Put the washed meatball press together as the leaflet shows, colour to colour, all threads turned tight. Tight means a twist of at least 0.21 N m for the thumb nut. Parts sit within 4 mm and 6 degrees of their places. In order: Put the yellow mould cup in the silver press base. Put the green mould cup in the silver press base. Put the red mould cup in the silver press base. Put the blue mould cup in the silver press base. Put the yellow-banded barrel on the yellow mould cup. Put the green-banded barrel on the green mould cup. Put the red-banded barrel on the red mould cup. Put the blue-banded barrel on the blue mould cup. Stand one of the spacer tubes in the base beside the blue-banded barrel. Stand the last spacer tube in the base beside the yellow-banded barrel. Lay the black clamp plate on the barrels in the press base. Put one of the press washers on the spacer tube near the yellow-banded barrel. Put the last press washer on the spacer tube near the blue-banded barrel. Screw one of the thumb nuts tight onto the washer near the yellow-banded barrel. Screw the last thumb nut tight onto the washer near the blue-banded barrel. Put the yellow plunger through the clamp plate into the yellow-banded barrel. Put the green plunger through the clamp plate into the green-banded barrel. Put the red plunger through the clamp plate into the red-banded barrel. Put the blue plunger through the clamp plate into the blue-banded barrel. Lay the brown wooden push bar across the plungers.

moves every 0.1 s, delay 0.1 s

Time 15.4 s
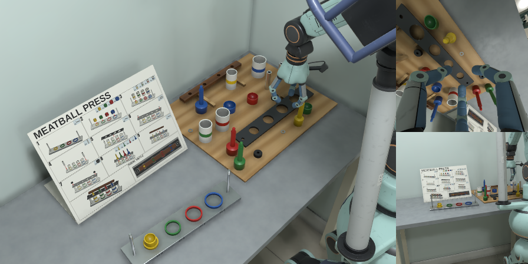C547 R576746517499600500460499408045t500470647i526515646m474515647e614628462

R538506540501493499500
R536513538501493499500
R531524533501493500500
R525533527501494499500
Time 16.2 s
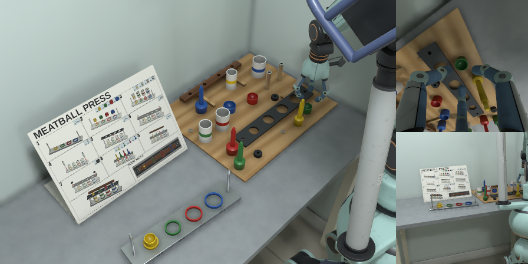C547 R596765537500600499475499403045t500470647i526515646m474515647e612637481

R500507500
hold
hold
hold
hold
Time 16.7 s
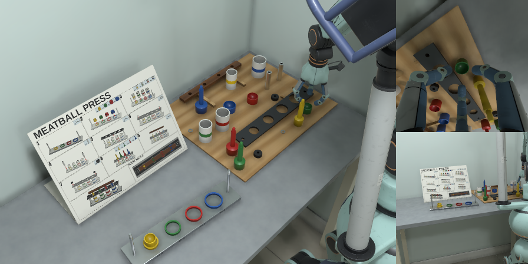C547 R596768537500600500475500403045t500470647i526515646m474515647e612638484

R500508500
R500516500
R499519500
R500518500
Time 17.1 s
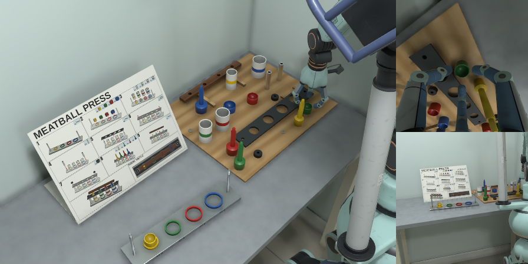C547 R596773537500600500475500403045t500470647i526515646m474515647e611641487

R500515500
R500511500
hold
hold
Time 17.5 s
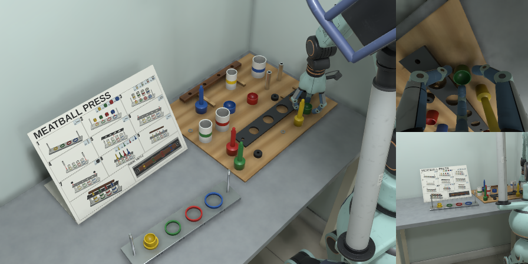C547 R596778537500600500475500403045t500470647i526515646m474515647e610643490

R500500500
hold
Rt500506500i496498500m504498500
hold
Rt500506500i496498500m504498500
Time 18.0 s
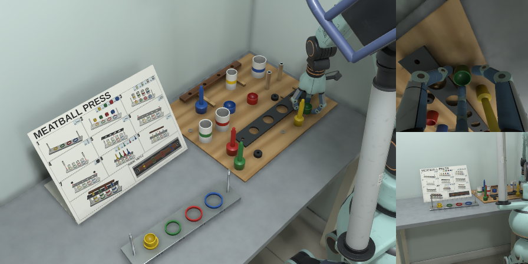C547 R596778538500600500475500403040t500473647i525514646m475514647e610644490

Rt500506500i496498500m504498500
Rt500505500i496498500m504498500
Rt500501500i500499500m501500500
Rt500506497i492495496m508495496
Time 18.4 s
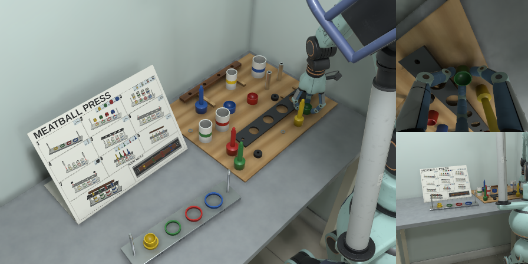C547 R596778538500600500475500403033t500478647i522513647m478513647e610644490

Rt500512494i484491492m516490492
R500498500t500517492i479488489m521488489
R500490500
R500479499m519489490
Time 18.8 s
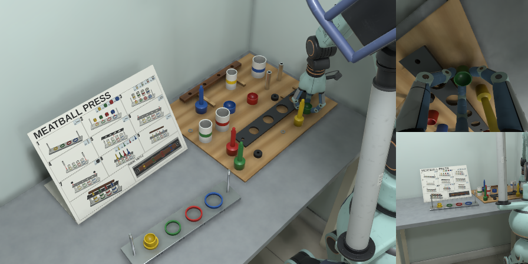C547 R596777537500600500475500403030t500479646i521512646m480512646e610643490

R498467498
R494457496500501500500
R487454491500503500500
R479456486499505500500
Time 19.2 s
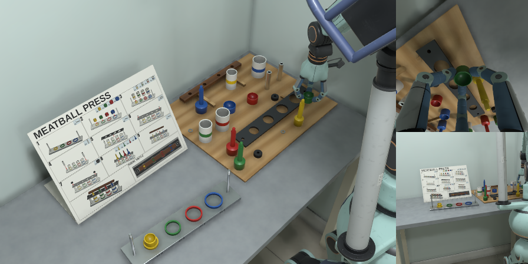C547 R593759535500600501473501404030t500479646i521512646m480512646e613634477

R470463480499507500500
R463472476499507500500
R459481472499507500500
R456487470499507500500
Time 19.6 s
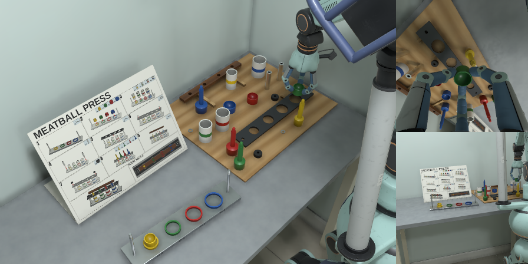C547 R578746525500600500463500407030t500479646i521512646m480512646e612629466

R456491469500508500500
R456493468500509500500
R457496466499509501500
R458498465499508501500
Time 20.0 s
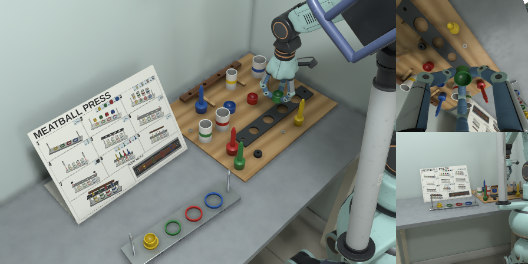C547 R559743511501600501451501413030t500479646i521512646m480512646e609629462

R459501462499509501500
R461503461499509501500
R462505460499509501500t500515493i479490490
R463506460499510500500
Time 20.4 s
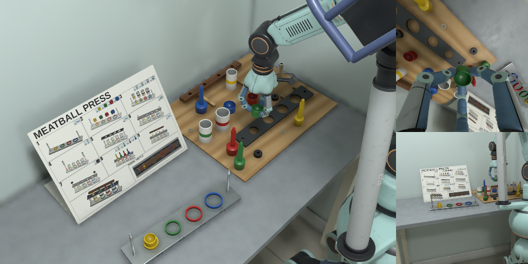C547 R542744495500600501440501420030t500479646i521512646m480512646e603630459

R463507460499510500500
R464508458499509501500
R465509458499509501500
R466510458499510501500
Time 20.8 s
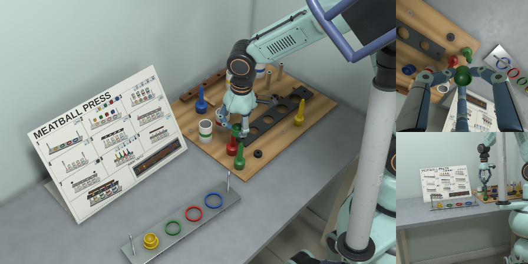C547 R527746477501600501429501429030t500479646i520512646m479512646e594633457

R467511458499509501500
R468512458499509500500
R467512457499509500500
R467512457500509501500
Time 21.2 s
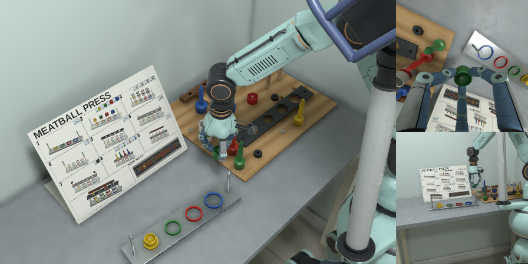C547 R514751460501600500421501439030t500479646i520512646m479512646e586636454

R468512457500508501500
R468512457499508501500
R467512457499508501500
R467512457499507501500
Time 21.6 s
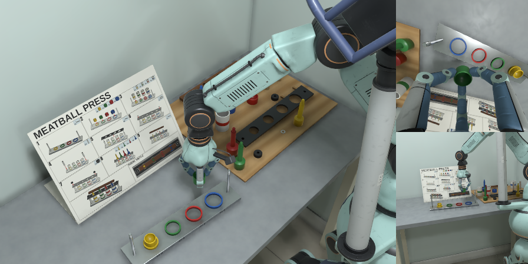C547 R498756439501600501413501451030t500479646i520512646m479512646e570645445

R468512458499506500500m520490489
R469514459499506500500
R476521467500505501500
R483527477500504501500
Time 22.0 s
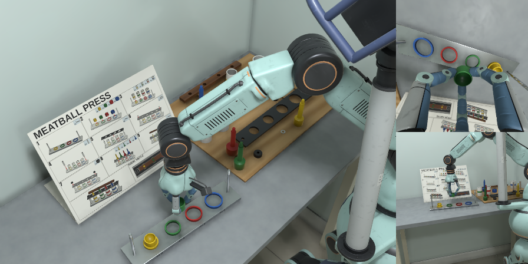C547 R486763422501600500409501459030t500479646i521512646m480512646e559656436

R490525489
R496520496
R500510499
R501503500
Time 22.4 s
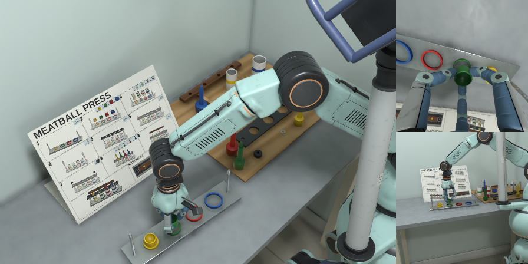C547 R483772419501600500408501460030t500479646i521512646m480512646e555662434

hold
hold
hold
R500503501
R501506501499500501500
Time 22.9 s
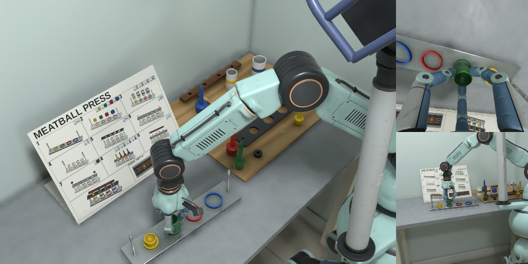C547 R483772419500600500408500460030t500479646i521512646m480512646e555662434

R501507501
R501507501
R501508501
R500507500
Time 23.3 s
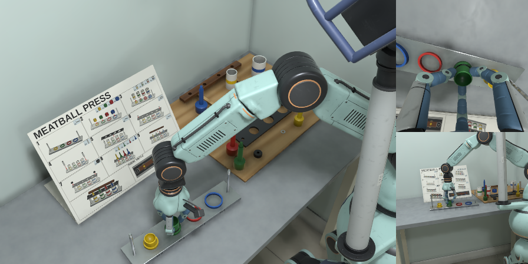C547 R484775420499600499408499460030t500479646i521512646m480512646e554663434

R500506500
R500505500
R500504500
hold
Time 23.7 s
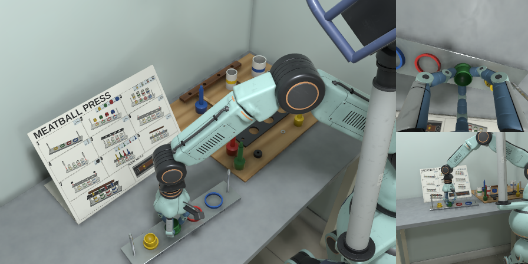C547 R484777420499600499408499460029t500479646i521512646m480512646e553664434

hold
Rt500511495i484492492m515492493
Rt500504499i494497498m505497498
Rt500499500i501500500m499500500
Rt500497500i503501500m498501500
Rt500495500i504502500m496502500
Rt500488500i509505500m491505500
Ri507504500
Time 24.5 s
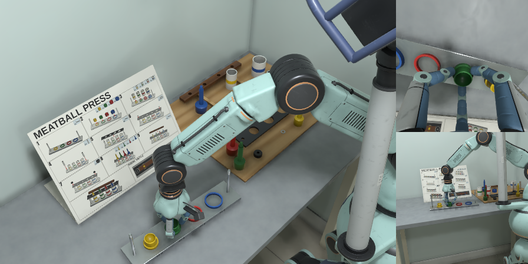C547 R484778420499600499408499460038t500475646i524514646m476514646e553664434

Rt500494500i504502500m496502500
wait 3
R500499500
R500498500
R500490500
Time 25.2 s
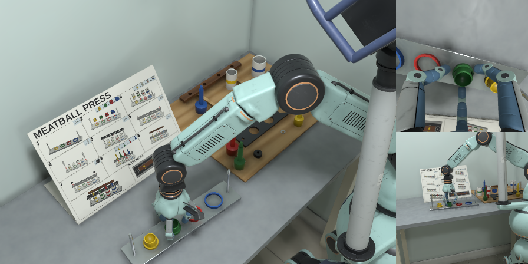C547 R484777420499600499408499460052t500466646i530517646m471517646e553664434

R501481503
R505476515
R510477528
R514484541
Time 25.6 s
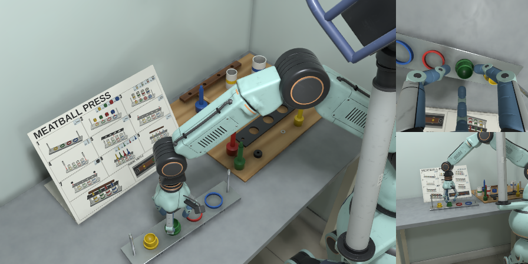C547 R484770422499600499408499460052t500466646i530517646m471517646e556660436

R517491549500501500500
R518494550
R518494551
R518494552
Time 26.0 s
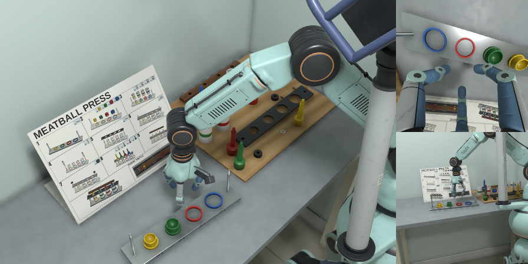C547 R491765442499600499408498461052t500466646i530517646m471517646e563652446

R518494551501501499500
R518493552
R518494551
R519495550
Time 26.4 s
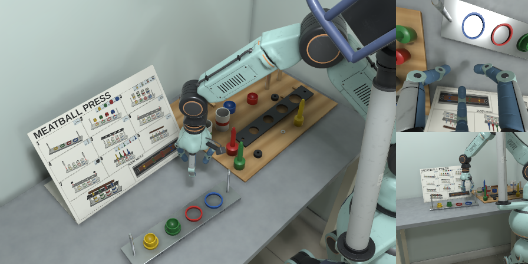C547 R500762467499600499408499462052t500466646i530517646m471517646e571648458

R520495551
R520495551501501500500
R521496551
R522496550
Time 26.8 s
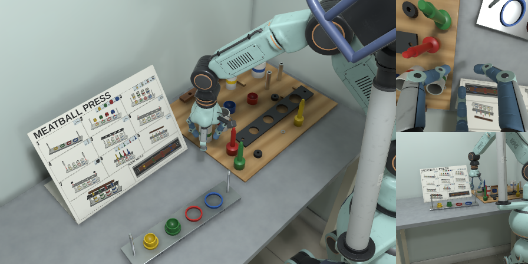C547 R509760489499600499407499462052t500466646i530517646m471517646e577647467

R523496550
R525498548501501499500
R526500547
R528500547
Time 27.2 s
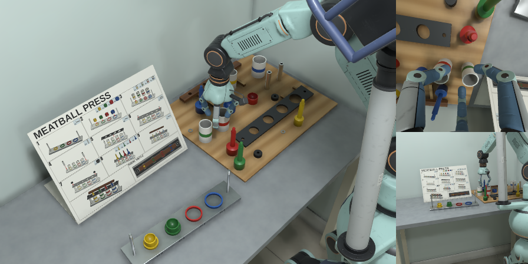C547 R519759510500600499407500463052t500466646i530517646m471517646e582647475

R529501546500501500500
R531503544
R534505543
R535506541
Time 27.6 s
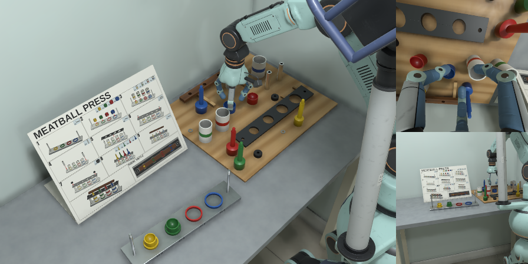C547 R531760528500600499407499464052t500466646i530517646m471517646e585649481

R535506541
R531508537
R525510530
R516514519501501499500
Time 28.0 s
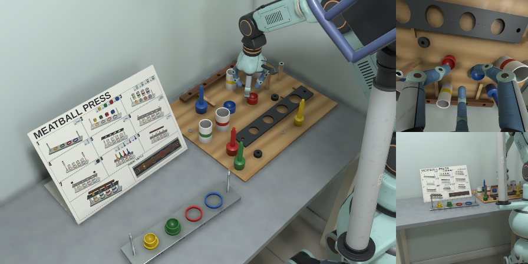C547 R545762545500600499407499464052t500466646i530517646m471517646e590652489

R507514509
R502510502501500500500
hold
hold
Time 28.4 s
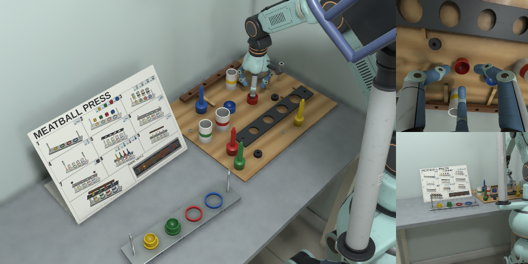C547 R550768551500600500407500464052t500466646i530517646m471517646e591655493

hold
R500500500
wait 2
R500508500
R500516501
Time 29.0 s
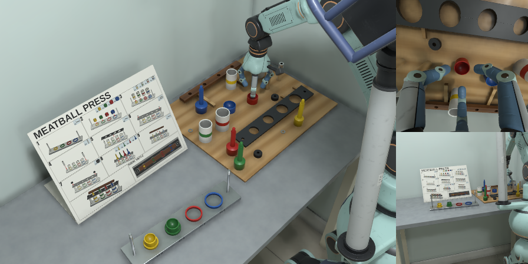C547 R550768551500600500407500464052t500466646i530517646m471517646e591655493

R500520501
R499519500
R500515500
R500511500
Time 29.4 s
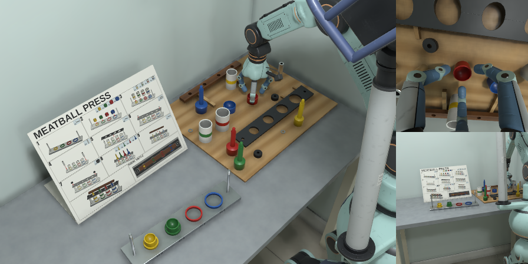C547 R549776551500600500407500464052t500466646i530517646m471517646e589659496

R500505500
hold
hold
R500500500t500505500i496498500m503498500
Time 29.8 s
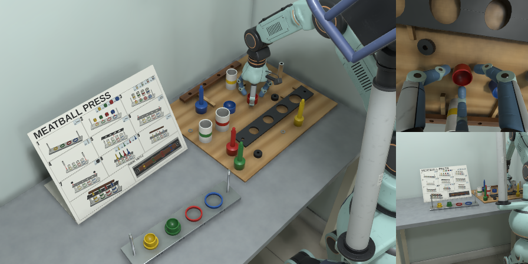C547 R550778551500600500407500464052t500466646i530517646m471517646e589660496

hold
Rt500505500i496498500m503498500
Rt500505500i496498500m503498500
Rt500505500i496498500m503498500
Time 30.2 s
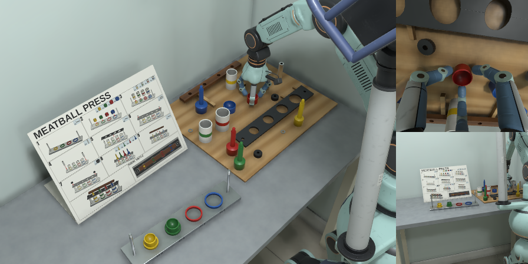C547 R550778551500600500407500464042t500472646i526515646m474515646e589660496

Rt500505500i496498500m503498500
Rt500505500i496498500m503498500
Rt500501500i499499500m501500500
Rt500506497i492495496m508495497
Rt500512494i484490492m516491493
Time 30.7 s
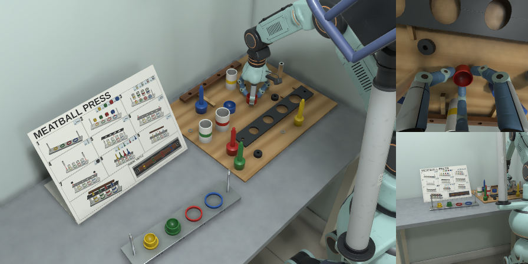C547 R550778551500600500407500464036t500476647i523513647m476514646e589660496

R500499500t500516493i480488490m520488490
R500490500m520489490
R499479498
R493469491m519490491
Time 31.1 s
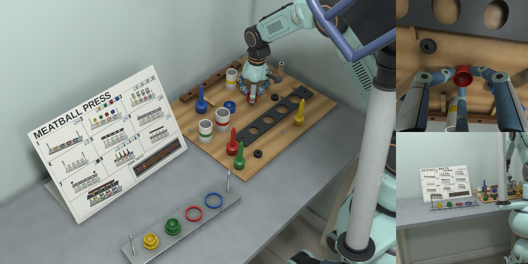C547 R549774551500600500407500464033t500477646i522513646m477513646e590657495

R487465483
R478469473
R471478464
R468483460
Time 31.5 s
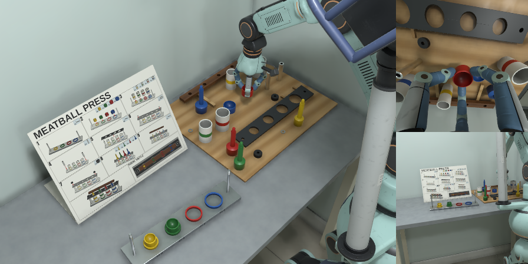C547 R542762542500600500407500464033t500478646i522513646m477513646e590651488

R468485458
R469487456
R471490454
R474495453
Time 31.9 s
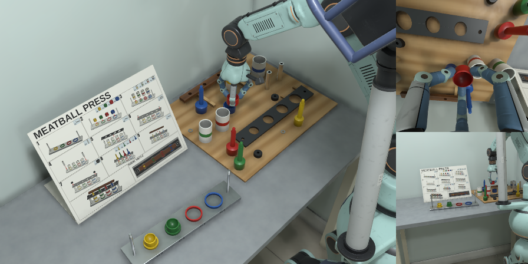C547 R527755520500600501407500464033t500478646i522513646m477513646e586645476

R475497451
R478500450
R480502449
R481504449
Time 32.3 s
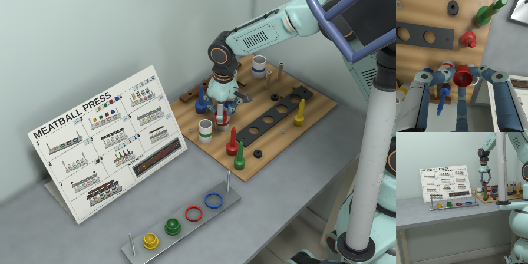C547 R517755498500600501407500464033t500478646i522513646m477513646e582643467

R482505450
R483507449
R484508448
R486510447
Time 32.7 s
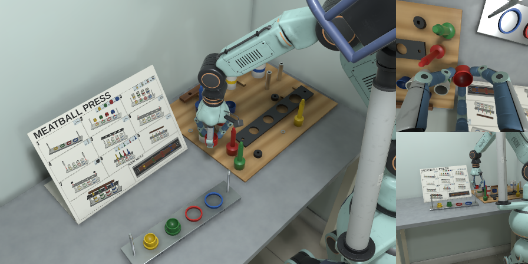C547 R511757479500600501407500464033t500478646i522513646m477513646e579643462

R486510447
R486510448
R486510449
R486510448
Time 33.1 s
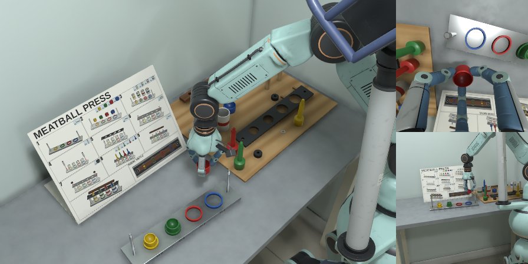C547 R505762456500600501407500464033t500478646i522513646m477513646e574644453

R486509449
R488511454
R490512462499499500500
R493514476
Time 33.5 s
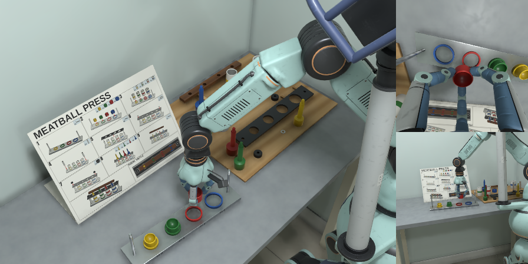C547 R499767433500600501407500464033t500478646i522513646m477513646e566649442

R497515491t500514494i480490491
R500510498
R500503500
R500500500
